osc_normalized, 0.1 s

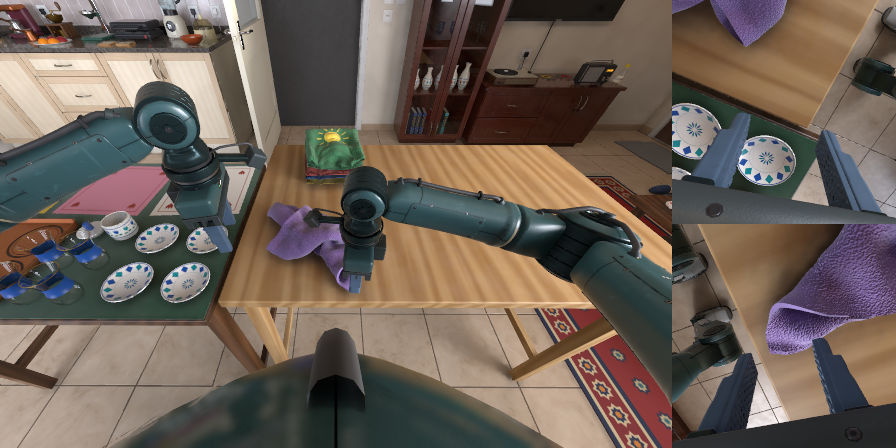R 389 -40 852, 1 0 -100, 99 -12 1, 46. L 414 196 953, 5 0 -100, -98 -18 -5, 54. Base. Head 0 45. Camera 111 0 1277, 71 0 -71, 0 -100 0

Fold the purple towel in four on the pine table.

[0.000, 0.005, -0.035, 0.000, 0.000, 0.000, 0.17, 0.000, 0.000, 0.000, 0.000, 0.000, 0.000, 0.01, 0.000, 0.000, 0.000, 0.000, 0.000]
